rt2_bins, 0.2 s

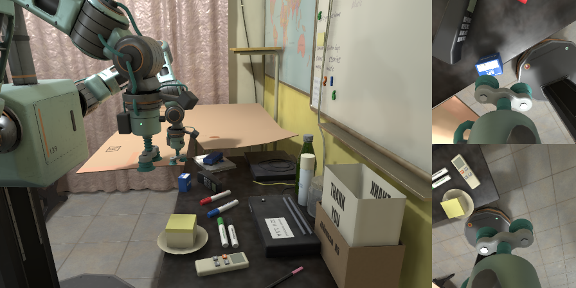R 500 -318 340, 0 0 -100, 0 -100 0, 40. L 424 234 129, -1 -1 -100, -67 -75 1, 40. Camera 672 -828 541, -9 95 -30, 100 8 -3

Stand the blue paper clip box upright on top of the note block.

0 128 128 128 128 128 128 0 127 133 123 127 127 129 0
